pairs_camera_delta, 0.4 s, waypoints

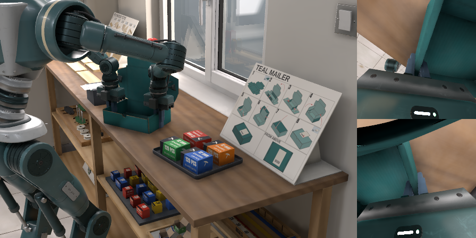R -76 20 1770, 1 94 34, 85 17 -49, 8. L -272 -15 1855, 1 93 35, 85 18 -49, 9. Base. Camera 669, -1 -93 -36

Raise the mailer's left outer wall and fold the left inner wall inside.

R: position x=+0 y=+7 z=+1 rotation rx=-1.0 ry=+0.4 rz=-0.9 grip=+14 | L: position x=+0 y=+8 z=+4 rotation rx=-0.7 ry=+0.0 rz=-0.1 grip=-2 | base forward=+0 left=+0 turn_left=+0.0
